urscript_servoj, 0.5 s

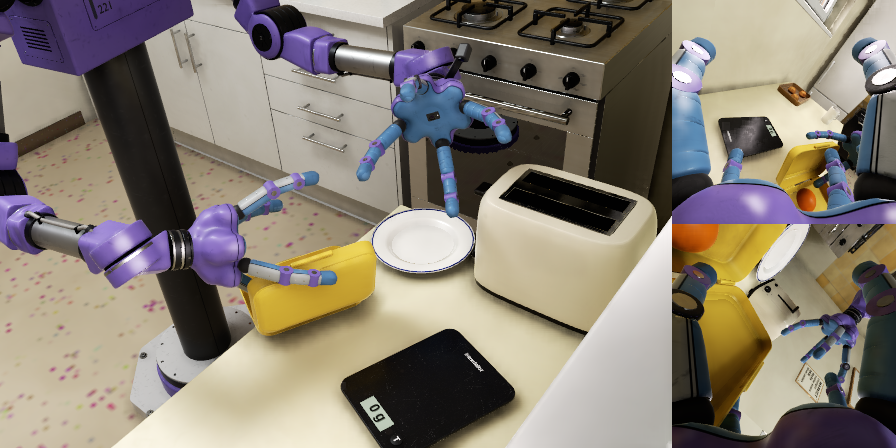R joints 11 29 87 115 -76 -49, 668 -253 173, 51 80 -31, 17 26 95, 195, tips 0 -109 179, 110 0 179, 0 109 179, -110 0 179. L joints 47 -11 46 96 -67 98, 840 -111 293, 43 -90 -4, -24 -15 96, 195, tips 0 110 179, 110 0 179, 0 -110 179, -110 0 179. Camera 1239 -896 832, -49 64 -60, 84 54 -11
servoj([0.1978, 0.5129, 1.5184, 2.0122, -1.3239, -0.8529]) # right
rq_move(0) # right
set_thumb([0.000, -0.109, 0.179]) # right
set_index([0.110, 0.000, 0.179]) # right
set_middle([0.000, 0.109, 0.179]) # right
set_ring([-0.110, 0.000, 0.179]) # right
servoj([0.8228, -0.1912, 0.8000, 1.6772, -1.1743, 1.7043]) # left
rq_move(0) # left
set_thumb([0.000, 0.110, 0.179]) # left
set_index([0.110, 0.000, 0.179]) # left
set_middle([0.000, -0.110, 0.179]) # left
set_ring([-0.110, 0.000, 0.179]) # left

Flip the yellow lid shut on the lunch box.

servoj([0.0048, 0.5651, 1.6098, 2.0802, -0.9481, -0.6972]) # right
set_ring([-0.109, 0.000, 0.179]) # right
servoj([0.9206, -0.2503, 0.6077, 1.5604, -0.9787, 1.6061]) # left
